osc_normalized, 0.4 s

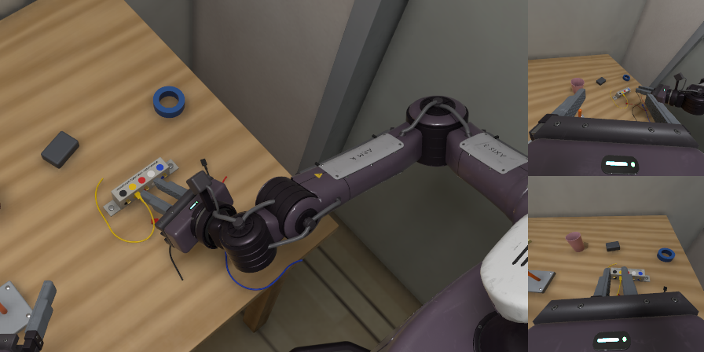R 530 124 943, 85 19 -49, 22 -98 1, 19. L 467 385 1089, 67 -65 -37, -61 -76 23, 110. Camera 144 334 1919, 28 -34 -90, -61 -78 10

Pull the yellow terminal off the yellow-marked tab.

[0.110, 0.052, -0.378, 0.000, 0.071, -0.201, 0.71, 0.000, 0.000, 0.000, 0.000, 0.000, 0.000, -1.00]
